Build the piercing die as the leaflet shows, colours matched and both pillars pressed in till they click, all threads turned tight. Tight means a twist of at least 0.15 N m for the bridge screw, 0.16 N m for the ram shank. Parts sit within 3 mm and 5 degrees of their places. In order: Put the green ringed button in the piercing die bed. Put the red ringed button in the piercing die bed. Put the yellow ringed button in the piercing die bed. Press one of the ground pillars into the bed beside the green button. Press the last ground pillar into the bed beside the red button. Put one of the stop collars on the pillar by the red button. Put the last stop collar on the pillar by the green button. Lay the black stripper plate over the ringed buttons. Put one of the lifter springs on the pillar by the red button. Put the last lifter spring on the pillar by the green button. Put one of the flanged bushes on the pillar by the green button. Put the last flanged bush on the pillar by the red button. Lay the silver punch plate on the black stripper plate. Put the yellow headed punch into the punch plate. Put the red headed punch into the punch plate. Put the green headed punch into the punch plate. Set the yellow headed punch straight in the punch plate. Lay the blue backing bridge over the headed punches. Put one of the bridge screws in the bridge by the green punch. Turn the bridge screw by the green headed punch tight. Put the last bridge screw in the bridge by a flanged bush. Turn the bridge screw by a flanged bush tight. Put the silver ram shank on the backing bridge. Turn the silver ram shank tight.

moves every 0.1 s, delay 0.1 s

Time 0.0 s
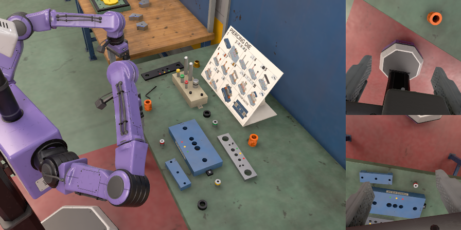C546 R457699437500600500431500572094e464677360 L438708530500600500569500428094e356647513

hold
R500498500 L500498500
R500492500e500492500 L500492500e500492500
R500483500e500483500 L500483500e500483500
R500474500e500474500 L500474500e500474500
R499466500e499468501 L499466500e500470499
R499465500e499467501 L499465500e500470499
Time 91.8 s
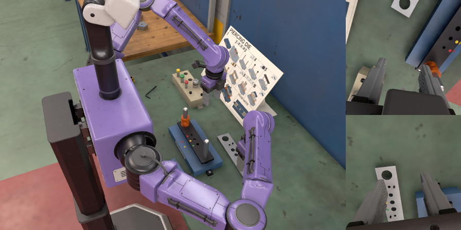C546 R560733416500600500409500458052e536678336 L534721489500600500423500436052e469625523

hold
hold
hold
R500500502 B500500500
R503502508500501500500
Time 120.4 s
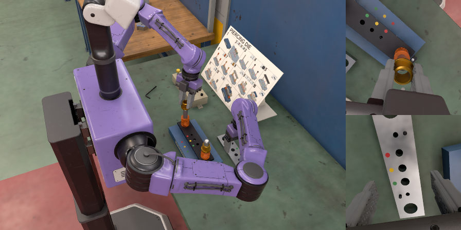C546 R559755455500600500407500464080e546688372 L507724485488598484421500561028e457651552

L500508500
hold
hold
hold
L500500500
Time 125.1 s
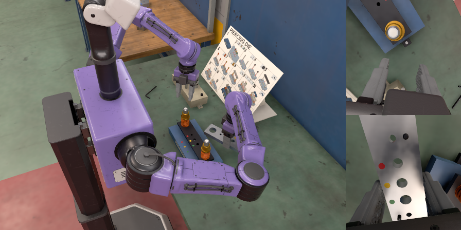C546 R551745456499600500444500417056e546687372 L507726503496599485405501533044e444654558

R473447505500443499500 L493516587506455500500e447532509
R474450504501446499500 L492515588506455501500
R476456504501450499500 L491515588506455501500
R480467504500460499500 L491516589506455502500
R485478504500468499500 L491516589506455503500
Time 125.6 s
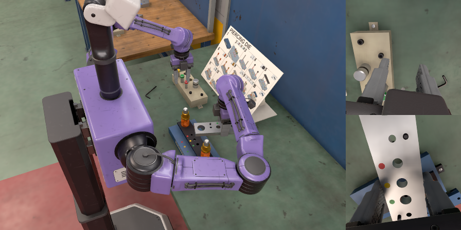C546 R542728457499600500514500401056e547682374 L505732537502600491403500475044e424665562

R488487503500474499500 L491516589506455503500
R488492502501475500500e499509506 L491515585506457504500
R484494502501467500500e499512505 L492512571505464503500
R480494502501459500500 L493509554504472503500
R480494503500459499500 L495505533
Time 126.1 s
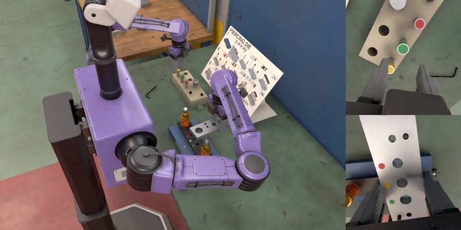C546 R537725459499600500552500414056e547683376 L503738568501600498431499427044e419670561

R482494502500464499500 L497503517502491501500
R483494502500466499500 L498501506
R481495502501462500500e497514509
R478494503501454500500e496518511
R475494504501449500500e495520514
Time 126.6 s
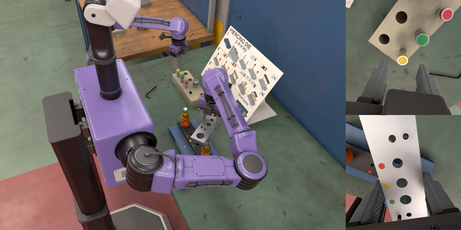C546 R529724460500600499591500458056e546689380 L502739574500600500440500420044e420669562

R473494504501445500500e495517514
R473495505501445500500e495515514
R476495504500451500500e497507512
R480495503500460500500e498501511
R487495502500474499500e500497506
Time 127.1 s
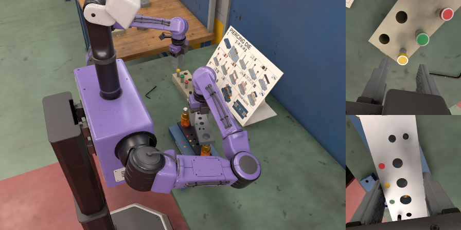C546 R520724462500600500598500522056e544694385 L502739574500600500440500420044e420669562

Re500497502
R497495500501495500500
hold
hold
hold
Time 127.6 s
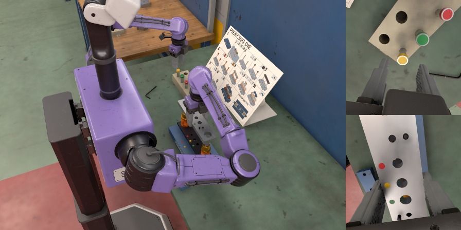C546 R518724462500600500592500538056e544694387 L502739574500600500440500420044e420669562

hold
hold
L498499499
R498495499
hold
hold
L499499499
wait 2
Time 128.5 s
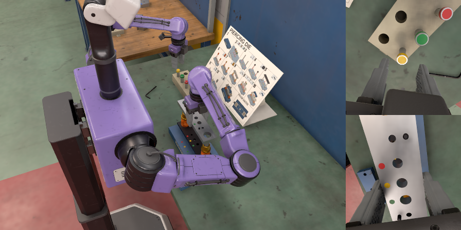C546 R518724462500600500592500538056e544694387 L502739574500600500440500420044e420669562

R499501500501499500500
R499508500
R499515499
R499518499
R499518499
R499516499
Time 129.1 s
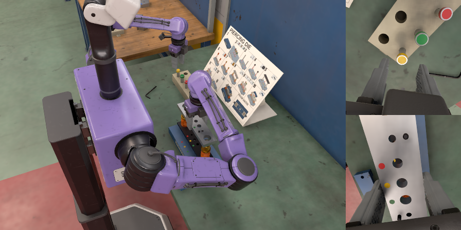C546 R518729462500600500592500539056e543698386 L502739574500600500440500420044e420669562

R499513499
R499509499
R499505499
R499500500
hold
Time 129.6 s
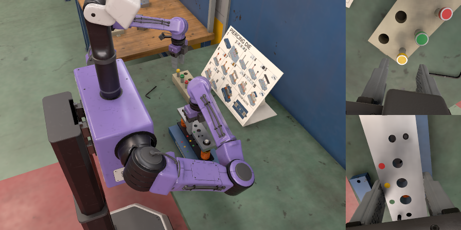C546 R518736462500600500592500539056e541704385 L502739574500600500440500420044e420669562

hold
hold
R499499499
R499504499
R499508499
R499508499
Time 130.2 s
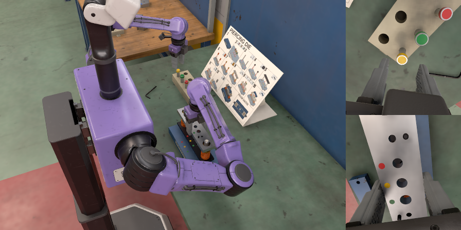C546 R518737462500600500592500539056e541705385 L502739574500600500440500420044e420669562

R499505500
hold
hold
hold
hold
R499501499500500500516 L499505500
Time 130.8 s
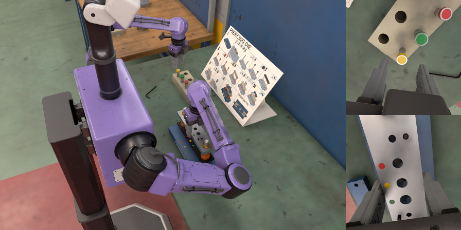C546 R518740462500600500592500539056e539707384 L502739574500600500440500420044e420669562

L499511501
R499502499 L500518501
L501522502
L501522501
L501518501
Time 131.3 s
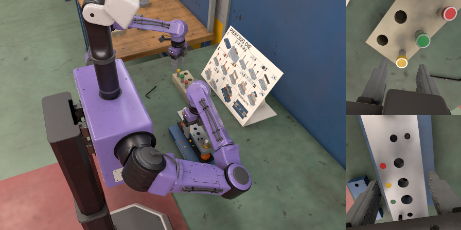C546 R517740462500600500592500539072e539707384 L502743574500600500440500420044e421669562

L500511500
hold
hold
hold
L500500500500500500460
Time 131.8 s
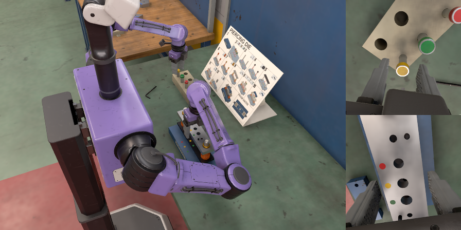C546 R517740462500600500592500539072e539707384 L502748575500600500440500420044e422669562

L500500500500500500460
L500500500500500500473
hold
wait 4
R501500501 L501501500
hold
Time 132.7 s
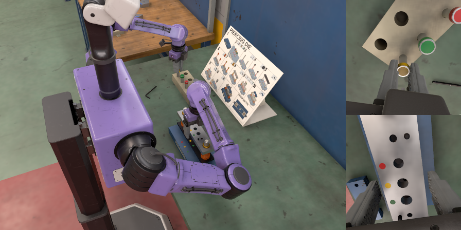C546 R518740462500600500592500539072e539707384 L502748575500600500440500420019e422669562

hold
R501500500
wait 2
R500489500 L500492500
R501479500500501500500 L500481500
R508470498500509499500e511473501 L500463500
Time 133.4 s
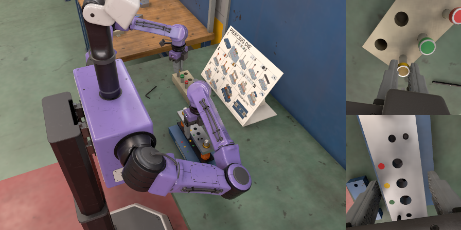C546 R518740462500600500592500539072e540707384 L502748575500600500440500420019e423669562

R514470495500519500500e512471495 L501450497
R519478492500525500500e510476490 L501447492
R523488491500530500500e508481487 L502452486
R533496488500541500500e507483480 L503464481
R543501485500555500500e506484475 L504474477
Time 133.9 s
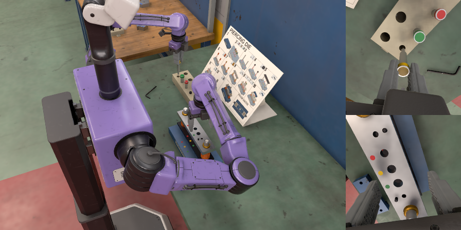C546 R523730461500600500598500518072e544698382 L502732573500600500440500420019e419668561

R553502482500567500500e506481470 L506478464
R558503480500574500500e504483471 L508479448
R560503479500576500500e503481472 L510478432e511487499
R560503479500577500500e502483474 L511480423
R560503479500578500500e502481479 L511481419
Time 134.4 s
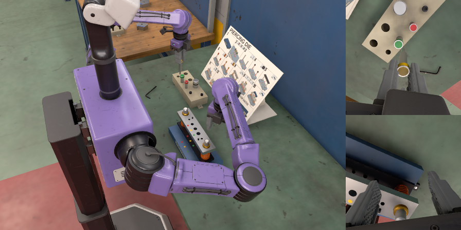C546 R541731454500600500579500439072e546691372 L504722558500600501440501420019e420665561

R560503479500578499500e501483481 L511483418
R560503479500578499500e501483486 L511483418
R558502480500575499500e500487488 L511484418
R550502483500564499500 L512484417
R539502486500550499500 L512484417
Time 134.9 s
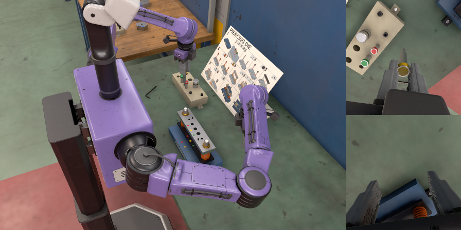C546 R564732446500600500488500401072e546685365 L508715528500600501440501420019e431653559

R524501491500531499500 L512485417e549460473
L512487416e551463468
L511492416e553467464
L512497415e555471458
L512503416e555476454
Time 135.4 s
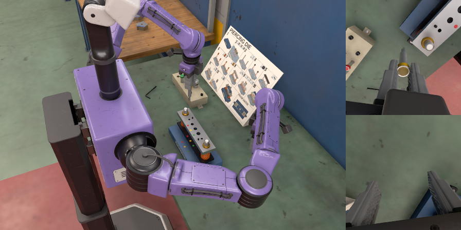C546 R574733442500600500446500416072e546682363 L513710496500600501440501420019e450638548

R500500500 L511507420e553482452
L509508433
L507508450
L504505470
L502503485
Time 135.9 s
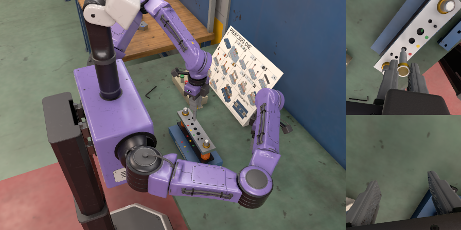C546 R575733442500600500446500416072e546682363 L516712468500600501440501420019e468630531

hold
hold
hold
hold
L501506500
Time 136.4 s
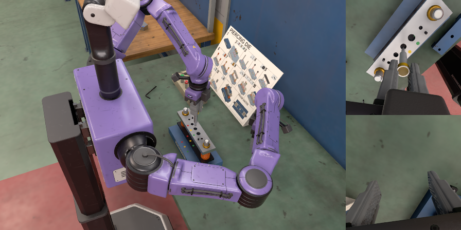C546 R574733442500600500446500416072e546682363 L517713464500600500440500420019e470630529

L502513500499500500500
L501520500
L501524500
L500529500e512513501
L500532499
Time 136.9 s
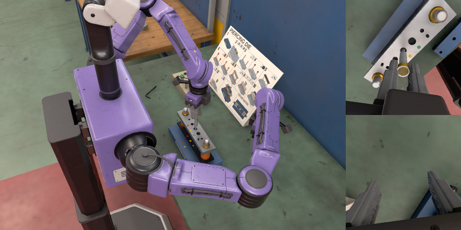C546 R574733442500600500446500416072e546682363 L517719464500600499440499420019e472632528

L500533499
L500530500
L500521500
hold
hold
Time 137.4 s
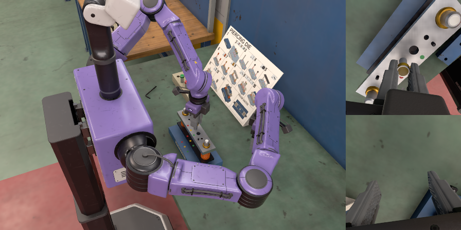C546 R574733442500600500446500416072e546682363 L517730464500600499440499420019e477636528

hold
hold
L500504500
L500509500
L500514500
L500515500e506509501
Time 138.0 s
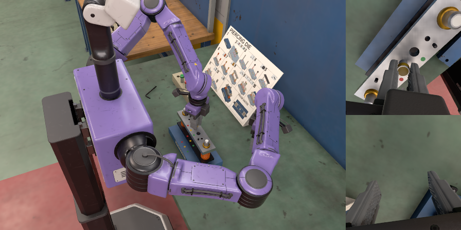C546 R574733442500600500446500416072e546682363 L517732464500600499440499420019e478637527

L500512500e505507501
hold
hold
hold
hold
L500503500
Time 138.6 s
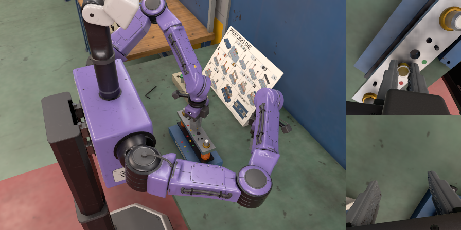C546 R574733442501600500446500416072e546682363 L517734464500600499440500420019e479638528

L500500500500500500510
L500500500500500500504
hold
hold
L499498500
L500497501
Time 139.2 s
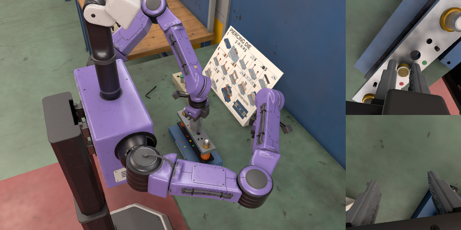C546 R574733442500600500446500416072e546682363 L517734464500600499440500420023e479638527

L502497502501500500500
L502497502
hold
L499499500
L498500498
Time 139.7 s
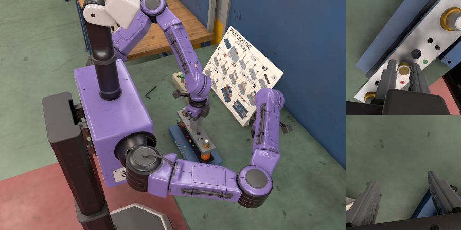C546 R574733442500600500446500416072e546682363 L518733464500600500440500420023e479638527

L497500497
L497500496
hold
hold
hold
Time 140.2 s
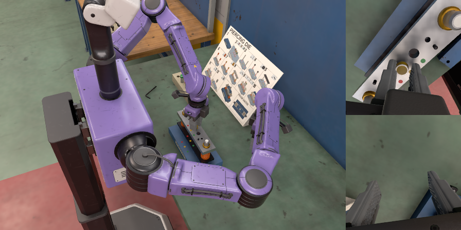C546 R574733442500600500446500416072e546682363 L517733464500600500440500420023e479637527

hold
L499500499500491501500
L499500500500481501500e499494495
L499500501500463500500
L499500502500449500500e494481485
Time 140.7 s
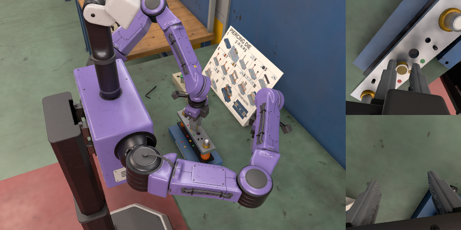C546 R574733442500600500446500416072e546682363 L517733464500600500445500416023e479636526

L500500502500438500500
L500500503500435500500e492476478
L501500503500443500500
L500500502500455500500
L500500501500472500500
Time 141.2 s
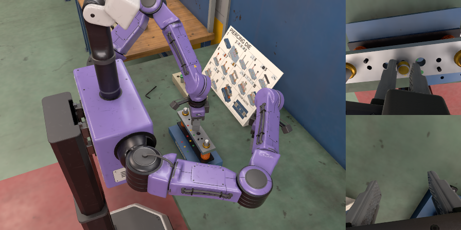C546 R574733442500600500446500416072e546682363 L517733464500600500516500401023e476628518

hold
L500500499
L501500498
L502500496
L502500495
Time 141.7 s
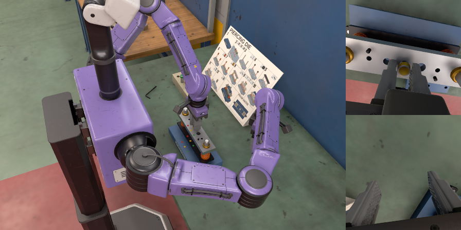C546 R574733442500600500446500416072e546682363 L517733464500600500540500408023e476625515

hold
hold
hold
hold
L501500499499509500500
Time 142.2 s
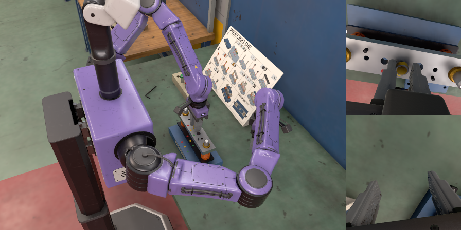C546 R574733442500600500446500416072e546682363 L517733464500600500539501408023e476626514

L501500499499519500500e503509512
L501500499499536500500
L501500499500550499500e506521525
L502500500500561499500
L502500499499566499500
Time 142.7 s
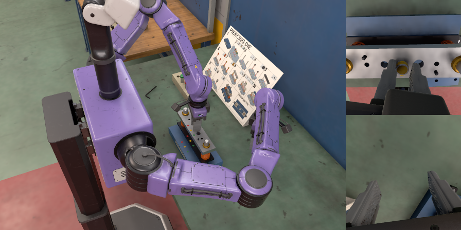C546 R574733442500600500446500416072e546682363 L517733464499600500512500401023e477629518

L502500499499568500500e507530527
L501500500500568500500
L501500500500568500500e506530523
L501500501500568500500
L501500501500568500500e504530519
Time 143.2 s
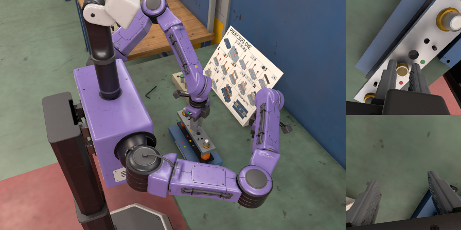C546 R574733442500600500446500416072e546682363 L518733463500600500431500428023e480639528

L501500501500566500500
L501500501500556500500
L500500500500543500500
L501500500500527500500
hold
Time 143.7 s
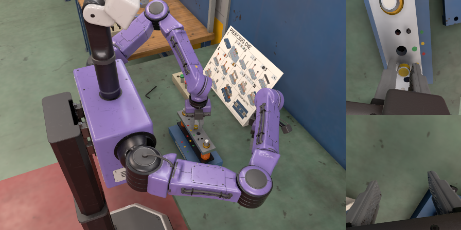C546 R574733442500600500446500416072e546682363 L518733464500600500400500501023e481649533

L500500501
L498500501e499504504
L496500501e498502504
L495500501
hold
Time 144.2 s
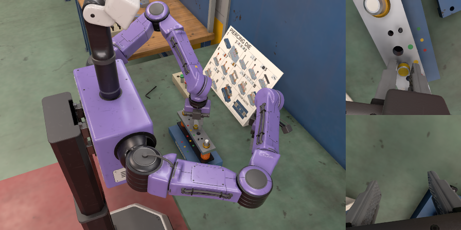C546 R574733442500600500446500416072e546682363 L517733464500600500401500513023e481650534

hold
hold
hold
hold
hold
hold
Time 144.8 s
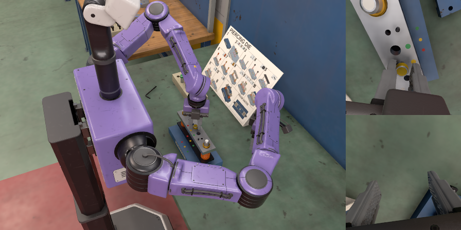C546 R574733442500600500446500416072e546682363 L516733464500600500401500513023e481650535

L499500500
hold
hold
L499500500500500500513
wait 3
L500495502500499500500
L499487504500498500500
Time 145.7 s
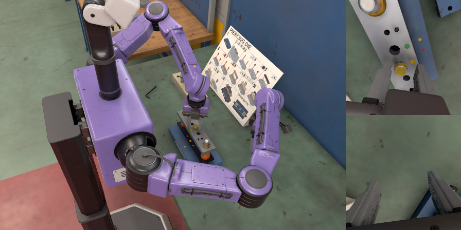C546 R574733442500600500446500416072e546682363 L516733464500600500401500513036e481650535

L499481510500496500500
L498481516500493500500
L498485524500490500506
L498490531500487500500e476497520
L498493537500484500500e473500523
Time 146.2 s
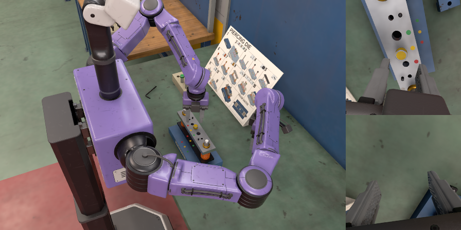C546 R574733442500600500446500416072e546682363 L516727469500600500400500505042e476647537

L497495541500482500500
L497496540500482500500
L497497535500485500500
L497498530500487500500
L498499528500488500500
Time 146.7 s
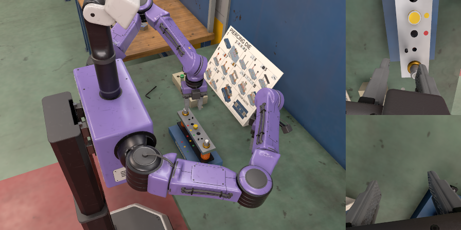C546 R574733442500600500446500416072e546682363 L515725484500600499401500483042e465647546

L498501530501487500500
L498503533501486500500e478508514
L497507543501482500500
L496511557500476500500
L495515570500470501500
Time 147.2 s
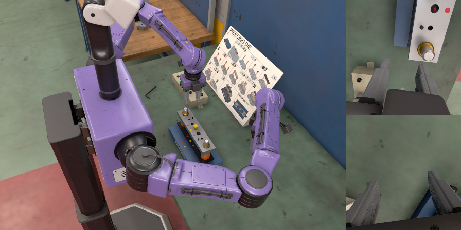C546 R574733442500600500446500416072e546682363 L514726496500600500406500465042e457649552

L495517578500466500500e453523520
L494519582500465501500e455525517
L494519582500464500500e458526514
L494520582500465500500e464524510
L494519581501465500500e470520507
